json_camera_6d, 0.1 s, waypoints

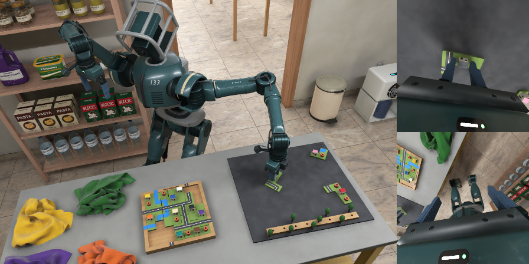R -412 -166 1216, 8 72 69, -83 -34 45, 110. L 329 187 1295, 7 72 69, 63 -57 53, 32. Base. Camera 1090, -8 -72 -69
{"right": {"position": [-0.412, -0.166, 1.216], "rotation": [-0.559, 0.602, -0.571, -0.826, -0.340, 0.450], "gripper": 0.110}, "left": {"position": [0.329, 0.187, 1.295], "rotation": [-0.777, -0.393, 0.492, 0.625, -0.574, 0.529], "gripper": 0.032}, "base": [0.000, 0.000, 0.000]}

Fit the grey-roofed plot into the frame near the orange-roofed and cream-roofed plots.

{"right": {"position": [-0.412, -0.166, 1.216], "rotation": [-0.559, 0.601, -0.571, -0.826, -0.340, 0.450], "gripper": 0.110}, "left": {"position": [0.330, 0.193, 1.300], "rotation": [-0.781, -0.383, 0.493, 0.620, -0.574, 0.535], "gripper": 0.032}, "base": [0.000, 0.000, 0.000]}
